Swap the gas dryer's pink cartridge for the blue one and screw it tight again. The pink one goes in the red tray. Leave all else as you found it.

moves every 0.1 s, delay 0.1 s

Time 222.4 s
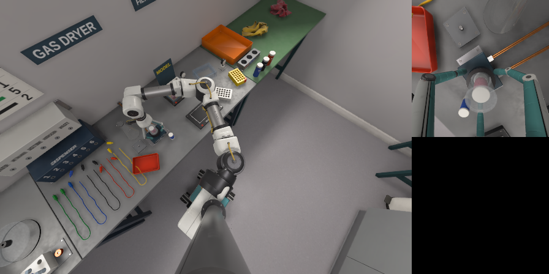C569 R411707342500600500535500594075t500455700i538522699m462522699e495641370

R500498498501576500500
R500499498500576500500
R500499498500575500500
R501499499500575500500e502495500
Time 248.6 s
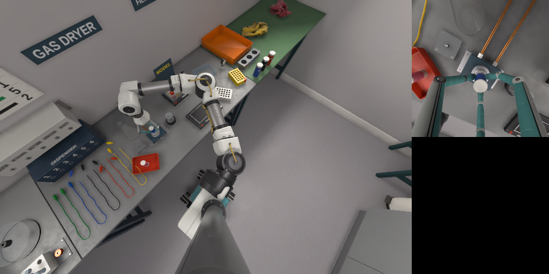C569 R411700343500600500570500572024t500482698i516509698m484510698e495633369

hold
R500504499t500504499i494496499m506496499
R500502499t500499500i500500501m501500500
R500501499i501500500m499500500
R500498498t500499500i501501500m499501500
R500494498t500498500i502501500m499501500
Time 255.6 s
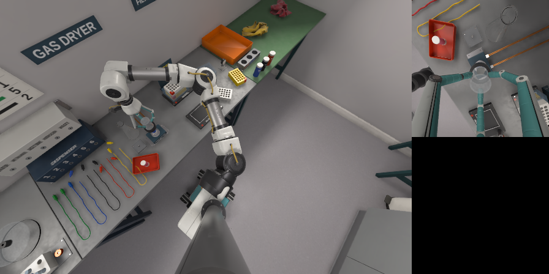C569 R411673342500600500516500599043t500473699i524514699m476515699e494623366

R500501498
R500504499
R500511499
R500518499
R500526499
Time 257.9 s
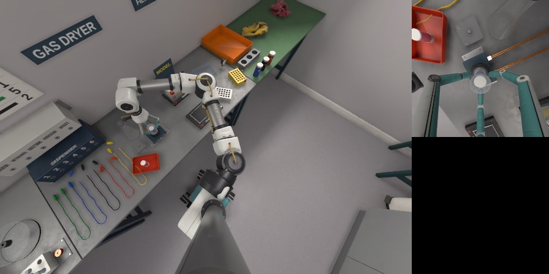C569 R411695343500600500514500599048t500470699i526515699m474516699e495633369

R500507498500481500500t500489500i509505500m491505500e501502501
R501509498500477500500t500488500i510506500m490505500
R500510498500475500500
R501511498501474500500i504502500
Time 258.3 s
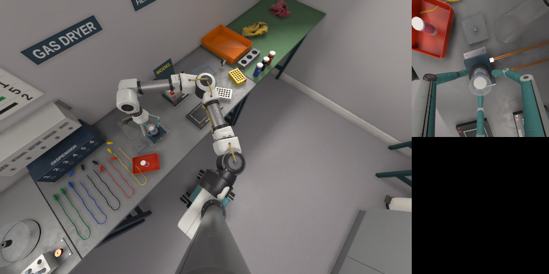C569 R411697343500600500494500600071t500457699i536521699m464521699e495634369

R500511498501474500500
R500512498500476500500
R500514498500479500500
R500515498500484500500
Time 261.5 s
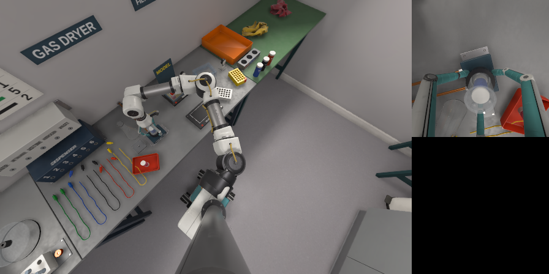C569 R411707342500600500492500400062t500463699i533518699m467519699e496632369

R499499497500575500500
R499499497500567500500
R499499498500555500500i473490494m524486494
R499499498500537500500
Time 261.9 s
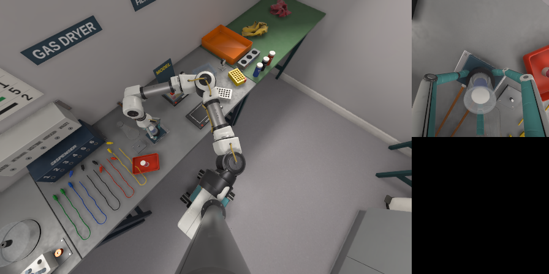C569 R411708342500600500425500434062t500463699i533518699m467519699e496630368

hold
hold
hold
hold
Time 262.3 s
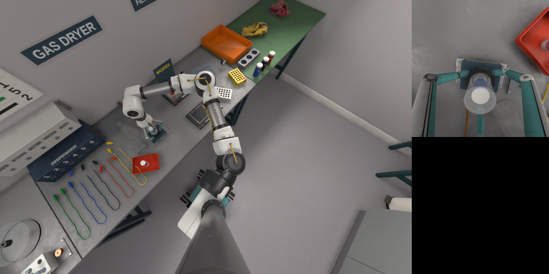C569 R411708342500600500408500461062t500463699i533518699m467519699e496630368

hold
Rt500514498i480492496m519490496
R499498498t500505499i493497499m507496499
Rt500499500i501500500m499500500
R499499498500498500500t500499500i501501500m499501500
R500499498500487500500t500499500i501501500m499501500
R500499498500474500500t500499500i501502500m498501500
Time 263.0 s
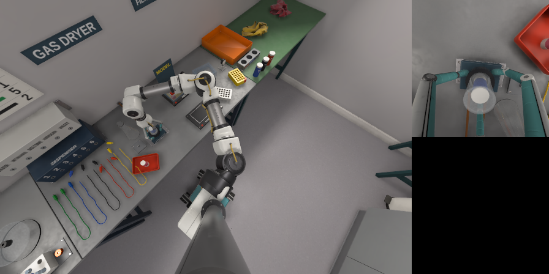C569 R411708342500600500408500461066t500460699i534518699m465519699e496630368

R500499499501455500500t500497500i503502500m497502500e501503501
R500499499501439500500t500497500i503502500
R500499499500429500500
R501499498500424500500
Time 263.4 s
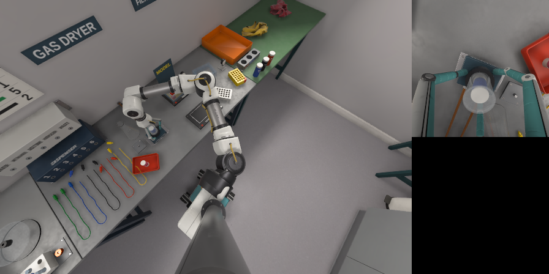C569 R411708342500600500434500425073t500457699i537521699m462521699e496631369

R501499499500422500500i501501500
R500499499500421500500m500501500e501508501
R500499499500421500500
R500499498500421500500t500499500
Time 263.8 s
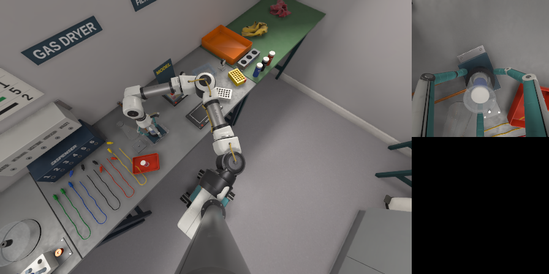C569 R411708342500600500508500400074t500457699i538522699m462522699e496633369

R500498498500421500500
R501499498500420500500t500499501e500505501
R501499498500420500500
R500499499500420500500
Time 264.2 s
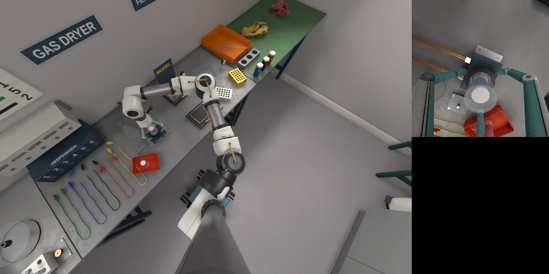C569 R411708342500600500572500430075t500456699i538522699m462522699e496635369

R500499499500421500500
R500499499500421500500
R500498499500421501500
R501498498500421501500e503506502
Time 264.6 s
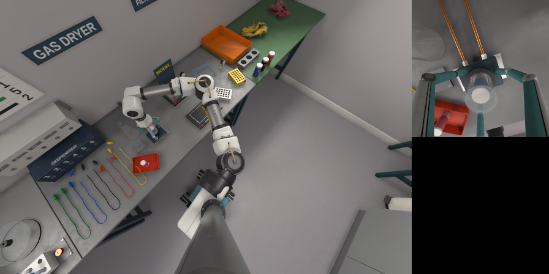C569 R411709343500600500600500505075t500455700i538522699m462522699e495637370

R501499498500421500500
R500499498500421500500
R500499498500421500500
R500499499500421500500e501504501
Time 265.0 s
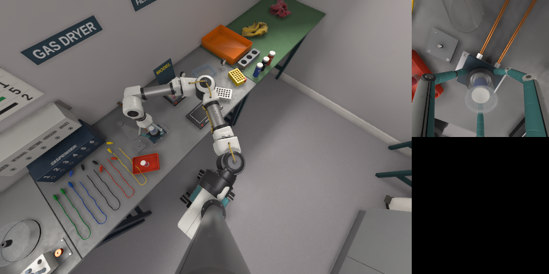C569 R411708342500600500565500576075t500455700i538522699m462522699e495638370

R501498499500420500500
R500498499500420500500
R500498498500420500500
R500499498500421500500
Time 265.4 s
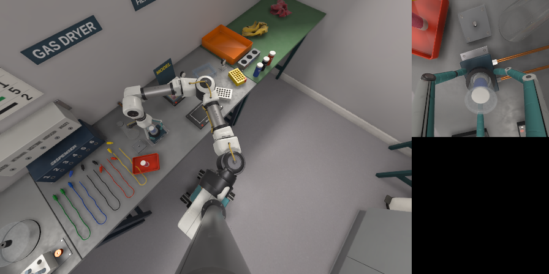C569 R411707342500600500489500599075t500455700i538522699m462522699e496639370

R500499498500421500500e502503501
R500499498500423500500t500503500i498499501m502499501
R500499499500431500500t500505500i496498501m504497501
R500499499500443500500t500505500i496498500m504497500
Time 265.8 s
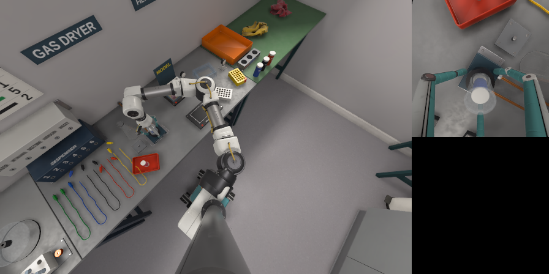C569 R411707342500600500414500552073t500457700i537521700m463522700e495640370

R500499499500462500500t500505500i495497500m505497500
R501499499500480500500t500501500i498499500m502500500
R500498498500503500500t500508498i490494498m511495498
R500499498500523500500t500516496i481489495m520489495
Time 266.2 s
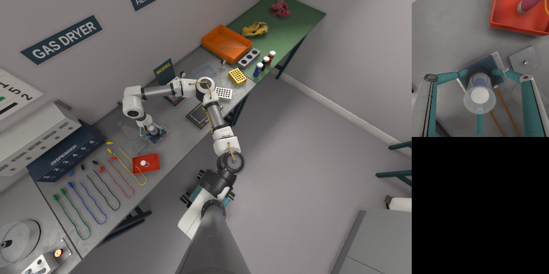C569 R411707342500600500401500515066t500460700i533519700m465519700e495641370

R500499498500544500500t500521495i476485493m527485493
R500498498501560500500i475487493m525484493e502495500
R500498498501571500500t500519496
R500498498500576500500m524483493
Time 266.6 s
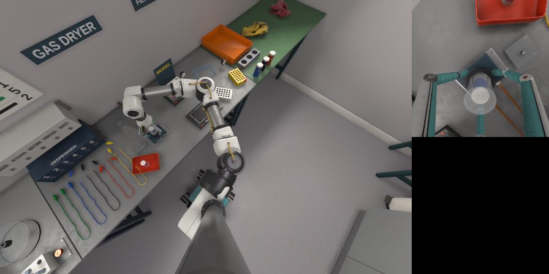C569 R411708342500600500416500554062t500463699i532518699m467520699e495640370

R500498498500578500500
R500498499500579500500
R500498498500579500500e502496500
R501498498500580500500
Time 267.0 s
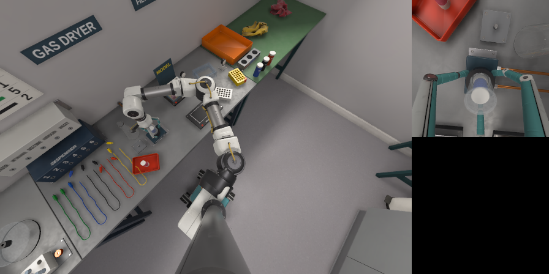C569 R411708342500600500480500598062t500463699i532518699m467520699e496639370

R501498498500580500500
R501498498500580500500
R501498498500579500500m524482493e502496500
R501498498500579500500
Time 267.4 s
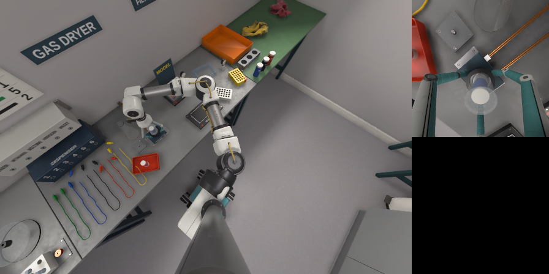C569 R411708342500600500558500581062t500463699i532518699m467520699e496638369

R501498498500579500500
R500498497500579500500
R500498497500579500500i474488493m523481493
R500498497500579500500e500493499
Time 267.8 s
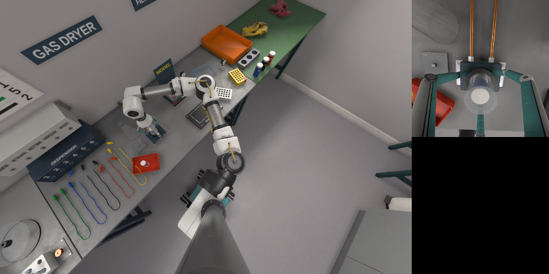C569 R411708342500600500597500524062t500463699i532518699m467520699e496637369

R500498497500580500500
R500498497500580500500
R500498497500580500500
R500498497500579500500
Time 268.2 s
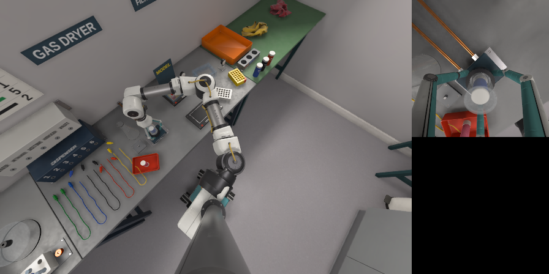C569 R411709342500600500584500445062t500463699i532519699m467519699e495635369

R500498497500579500500
R499498497501579500500e502492499
R499498498501579500500
R499498498501579500500
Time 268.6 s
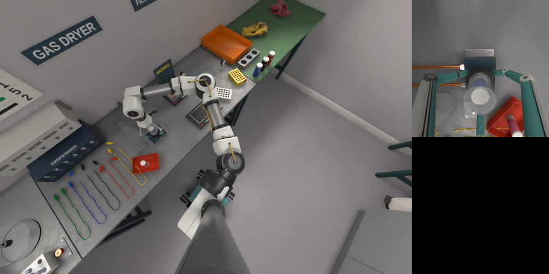C569 R411709342500600500518500402062t500462699i531518699m467519699e495634369

R499498498500580500500
R499498498500578500500t500514497i482491495m518486495e502493499
R499498498500570500500t500505499i494497499m506495499
R499498499500557500500t500499500i501500500m499500500
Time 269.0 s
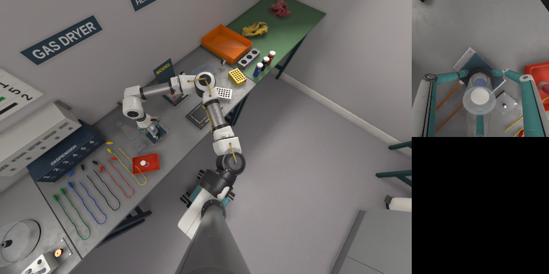C569 R411708342500600500440500420062t500462699i531518699m466519699e495631368

R500498499500538500500i501501500m499501500
Rt500499500i501502500m498501500
R501499499501510500500t500499500i501502500m498501500
Rt500496500i504503500m497502500
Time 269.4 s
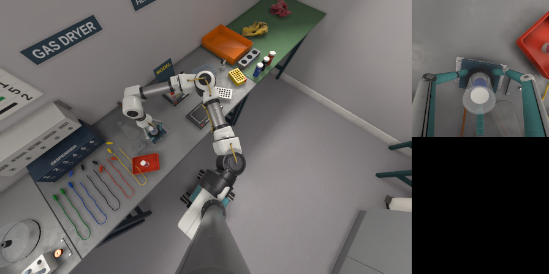C569 R411708342500600500410500457067t500460699i534519699m465520699e496629368

hold
R500499498500500500500
R500499498500498500500
R500499498500487500500
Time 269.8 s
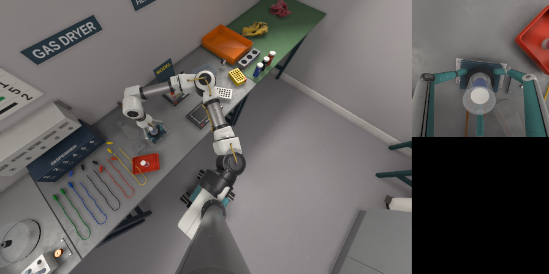C569 R411708342500600500408500461075t500456699i538522699m462521699e496629368

R500499499500473500500
R501499499500455500500
R501499499500440500500
R501499498500429500500e502506502
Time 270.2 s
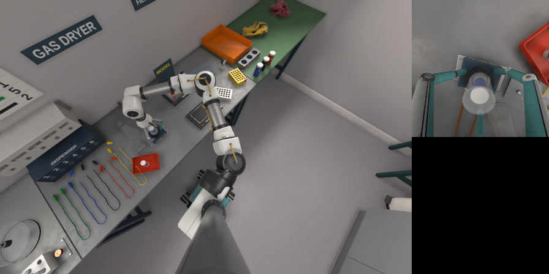C569 R411708342500600500418500442075t500456699i538522699m462521699e496630368

R500498498500424500500
R500498498500422500500
R500498498500421500500
R500499499500421500500
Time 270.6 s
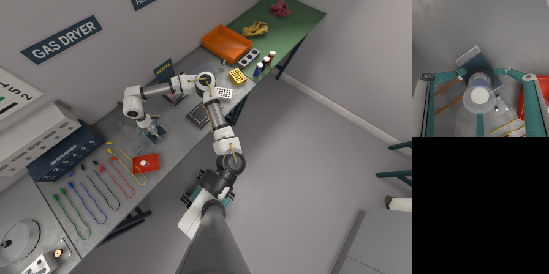C569 R411708342500600500479500402075t500456699i538522699m462522699e496631369

R501499499500421500500
R500499499500421500500e502507502
R500499498500421500500
R500499498500421500500
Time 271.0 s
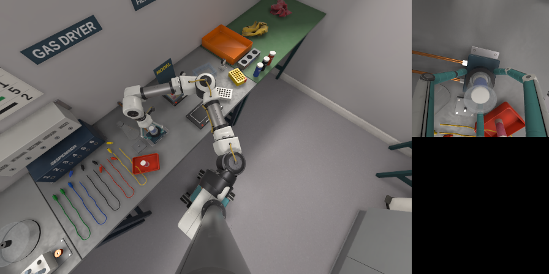C569 R412707342500600500565500424075t500456699i538522699m462522699e496634369

R500498498500421500500e500506501
R501499498500421500500
R501499499500421500500
R500499499500420500500e501504501
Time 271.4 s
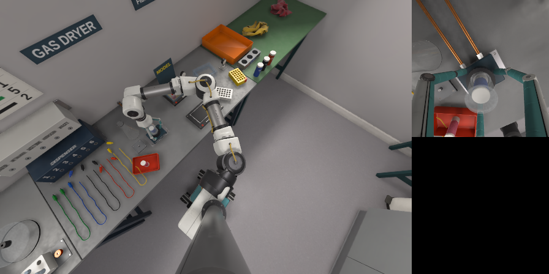C569 R411707342500600500600500495075t500456699i538522699m462522699e496636369

R500500499500420500500
R500499499500421500500
R500498498500421500500
R500498498500421500500
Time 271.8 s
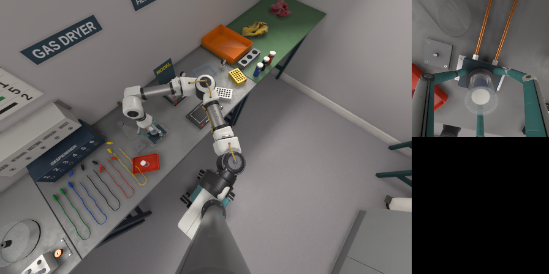C569 R411708342500600500578500562075t500456699i538522699m462522699e496637369

R500499499500421500500e501505501
R501499499500421500500
R501499498500421500500
R501498498500421500500
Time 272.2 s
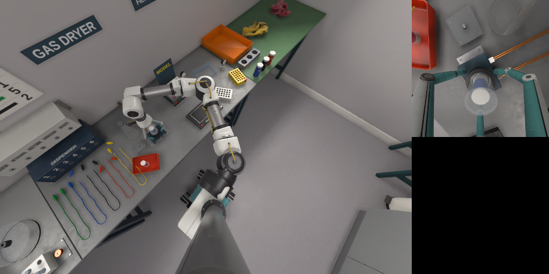C569 R411708342500600500499500600075t500456699i538522699m462522699e496639370

R500499498500420500500
R500499499500420500500e502503501
R500499499500422500500t500502500i498499500m503499500
R500499499500431500500t500505500i496498500m504498500
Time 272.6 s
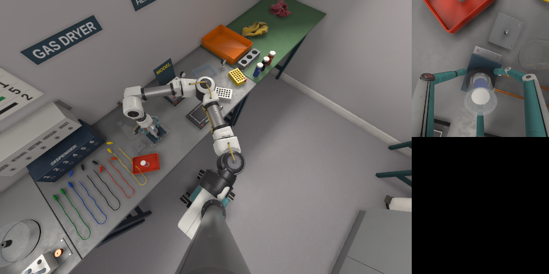C569 R411708342500600500433500574075t500456699i538522699m462522699e496640370

R500499498500443500500m504498500
R500499498500462499500t500504500i496498500m504497500
R500499498500481499500t500504500i496498500m501500500
R500498498500503500500t500500501i499499500m501500500
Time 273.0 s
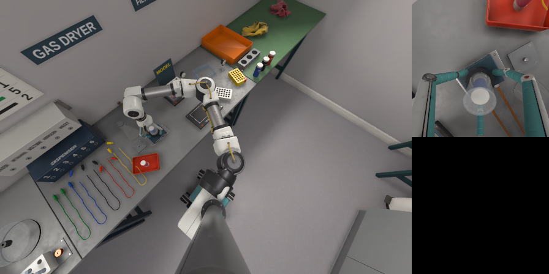C569 R411708342500600500402500519067t500460699i534520699m465519700e496641370

R500499498500523500500t500507499i491494498m512495498
R500499499500544500500t500515497i483488496m522489495
R500499499500560500500t500520495i476487494m526484493e501497500
R500499498500571500500i475488494m524483493
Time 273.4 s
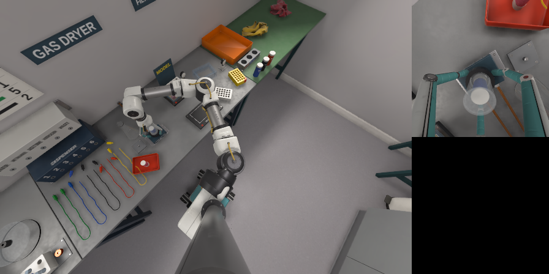C569 R411708342500600500405500531063t500462699i533518699m467520699e495641370

R500498498501576500500
R500498498501578500500m523482493
R500498498500579500500
R501498498500580500500e502496500
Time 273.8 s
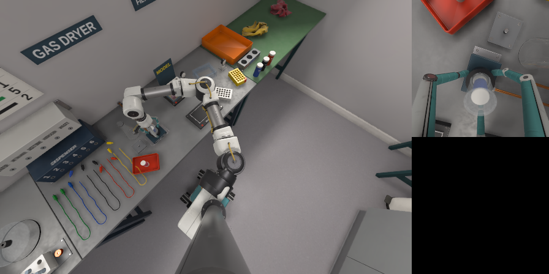C569 R411708342500600500451500587062t500463698i532518699m467520699e495640370

R501498498500580500500
R501498498500580500500
R501498498500579500500i475488494m523481493
R501498498500579500500e502495500
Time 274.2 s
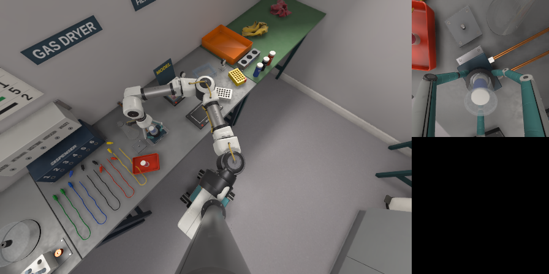C569 R411708342500600500530500595062t500463698i532518699m467520699e496639370

R501498498500579500500
R501498497500579500500
R501498497500579500500
R500498497500579500500i475489494
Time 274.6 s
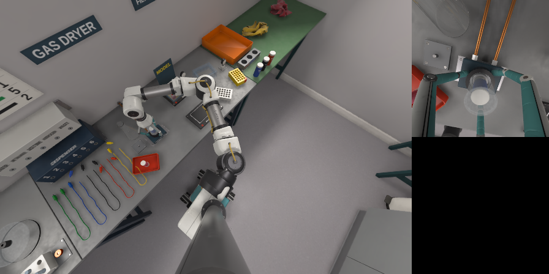C569 R411708342500600500590500543062t500463698i532518699m467520699e496637369

R500498497500580500500
R500498497500580500500
R500498497500580500500
R500498497500579500500
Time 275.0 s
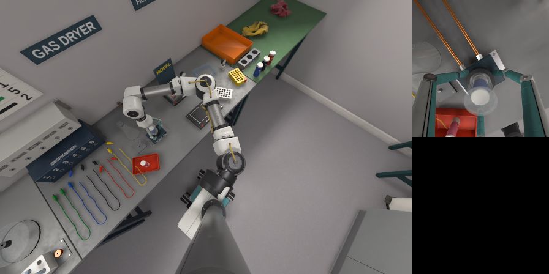C569 R411708342500600500593500464062t500463698i532518699m467520699e496636369

R500498497500579500500
R499498497500579500500i475490494m523480493
R499498497501579500500
R499498497501579500500
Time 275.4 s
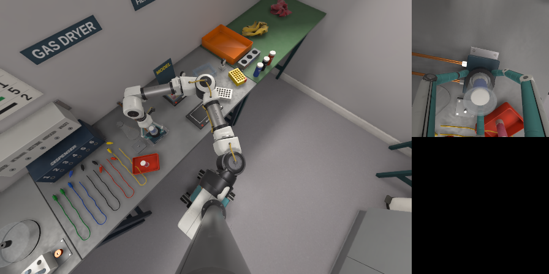C569 R412708342500600500537500407062t500462698i532518699m467519699e496635369

R499498498501579500500
R499498498501580500500
R499498499500578501500t500514498i482493496m518486496
R499498499500570501500t500505499i494497499m506495499
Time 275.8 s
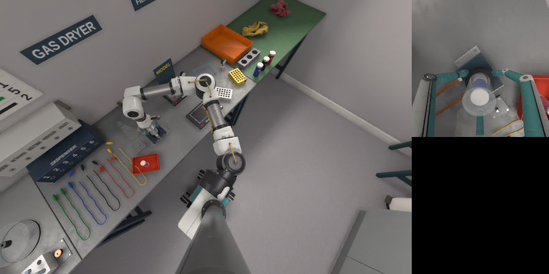C569 R411708342500600500458500409062t500462698i531518699m466518699e495634369

R499498499500557501500t500499500i501500500m500501500
R499499499500538500500t500499500i501501500m499501500e501482496
R500499499t500499500i501502500m498500500
Rt500498500i501502500m497500500
